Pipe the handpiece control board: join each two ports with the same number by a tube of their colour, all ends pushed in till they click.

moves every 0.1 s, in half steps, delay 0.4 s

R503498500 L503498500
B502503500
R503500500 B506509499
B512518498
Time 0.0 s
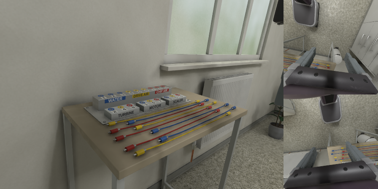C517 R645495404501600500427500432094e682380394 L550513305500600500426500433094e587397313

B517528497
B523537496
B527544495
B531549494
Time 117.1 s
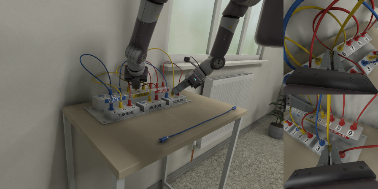C517 R542557457430570514519499598011e594450432 L496551454501570571600501498012e515455378

R504520495498500493500 L500504500498500499500
R506530492498500490500 L499502502500500500500
R509538489496502489500 L497502503
hold
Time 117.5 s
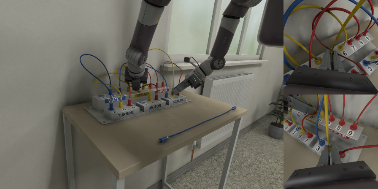C517 R542557457430570514518499598011e593451432 L496552454500570571600501499012e515456378

R505528491496500492500
R502514494498500496500 L499500502
R498500499500500500500 L500496500
R498498499
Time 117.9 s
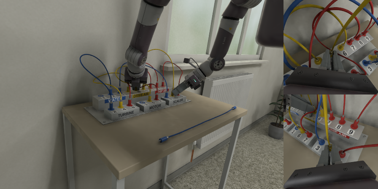C517 R542559456430570514519499598011e593452432 L496552454501570571600500498012e516456378

hold
R498496499
hold
R498498499502500501510 L500496500500500500510
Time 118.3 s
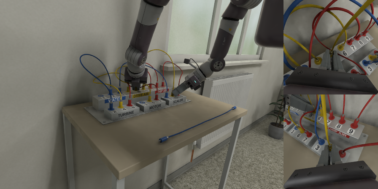C517 R542559456430570514519499598011e594452432 L496552454501570571600500498012e516455378

R498498499502500501507 L500496500500500500507
hold
R501498498 L501500496
L502498494
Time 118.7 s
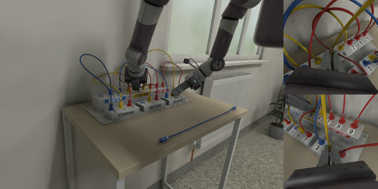C517 R542559456430571514519499598011e594452432 L496552454501571571600500499012e516455378

R505494497 L503492490
R512488494 L504484483
R528474491 L512470469
R542458490500498497500 L525456453499500502500
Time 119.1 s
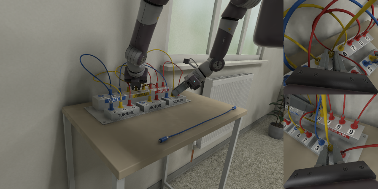C517 R542559457430570514519499598018e593452431 L496552454501571571600500498019e516455378

R551448487499496492500 L541442440492502504500
R554444487501496483500 L551436433482506506500
R553446486503492474500 L553436432474510510500
R550448489505490468500 L545440428471510513500
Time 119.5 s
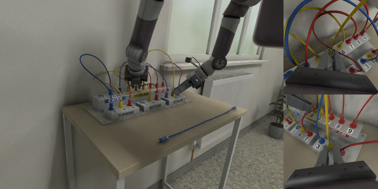C517 R546555456430570514519499598018e597445432 L497548449500571571600501499019e517446375

R550442492508490465500 L534448427469510516500
R556436488509490464500 L523458424466510516500
R564440485509492464500 L517470419465510515500
R571448485509494461500 L515480412465510515500
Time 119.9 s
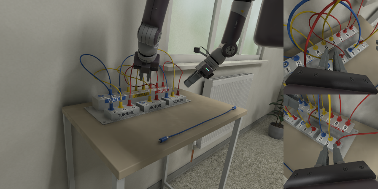C517 R558543454440579513514495599018e601428429 L508534435498579561600507494019e525425370

R575458484509494461500 L516488407465510515500
R576470482507494462500 L516496405463508514500
R578482483506494461500 L516504407464510512500e516478500
R574490485506494461500 L515508409463512511500e515488504
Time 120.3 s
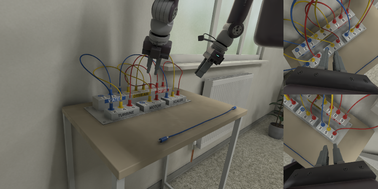C517 R571531451462591516505485599018e604411421 L512526419492591540597516484019e531411366

R571498485505494463500 L514514413461512510500e514496511
R567506484502494463500 L513518418461512510500
R563514486501492464500 L512522422464512509500
R557520487501490464500 L510526431464514509500
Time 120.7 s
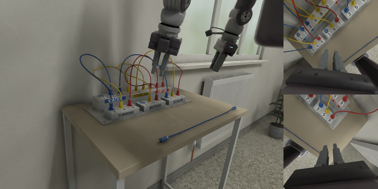C517 R585525449484597519497480598018e606404416 L515525402485597520595520474019e534406364

R551524487501488464500 L509530438464516509500
R544528490501486464500 L508532445464516509500
R538536492501484464500 L508534452467516509500
R532542492501482467500 L506538461470518509500
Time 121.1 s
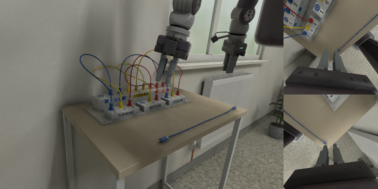C517 R601527446511597521485481597018e604406414 L518530383478597492590517459019e538409368

R525546495502480468500 L504542470471518510500
R518548497502478468500 L503544477473518511500
R510552498504476470500 L503546484476518511500
R505556497504474473500 L500548490478518511500
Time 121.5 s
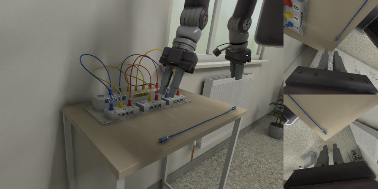C517 R609533444531592523472485595018e600413416 L520537373471592473584511446019e540416374

R500560497505472475500 L499552494480518512500
R498560499506472477500 L500552497483516512500
R498550499505478484500 L500540500488514508500
R497534497503484490500 L500526500493510505500
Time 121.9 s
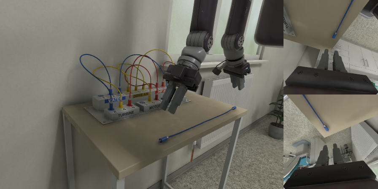C517 R613546444549581533452494587018e589433418 L521548368458580458574504432019e547435383

R498516496 L501514498497504503500
Re506508489
R500498497502500501500
hold
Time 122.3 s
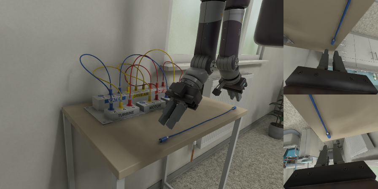C517 R613557444554572543438499578018e584446417 L520557368448572454566500425019e552447386

hold
hold
hold
hold
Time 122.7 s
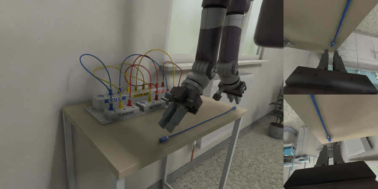C517 R613559444554571546435500576018e584449415 L521559368446570454565500424019e553450386

R503508497500498500500 L501508496
R501520496500496500500 L501520496500502500500
R501528496 L503528497
R500532497500496500500 L503530497
R500526497 L501524498
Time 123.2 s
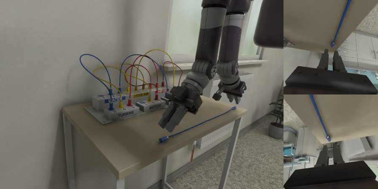C517 R613559444553571546435500576018e585449415 L520559368446571454565500424019e552450386

R500514497 L501516498
R500504497 L500508497
hold
hold
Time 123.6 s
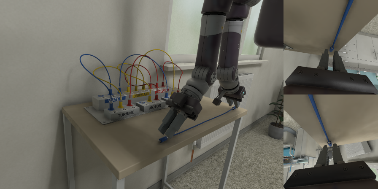C517 R613566444552571547433500574018e584456415 L521565367446570454564500423019e553457386

R501500496500500500482 L500500500501500498482
hold
R499500502 L500500497
hold
